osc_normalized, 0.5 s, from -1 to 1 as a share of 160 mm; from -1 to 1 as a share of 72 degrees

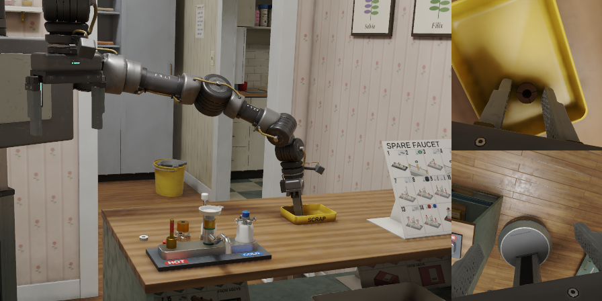R 599 -156 397, 0 0 -100, 0 -100 0, 110. L 484 769 19, 18 10 -98, 48 -88 0, 37. Base. Camera 1433 -717 550, -64 75 -19, 76 65 4

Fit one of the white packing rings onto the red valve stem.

[0.000, 0.000, 0.000, 0.000, 0.000, 0.000, -1.00, 0.004, -0.059, 0.154, 0.000, 0.000, 0.000, 0.32, 0.000, 0.000, 0.000]
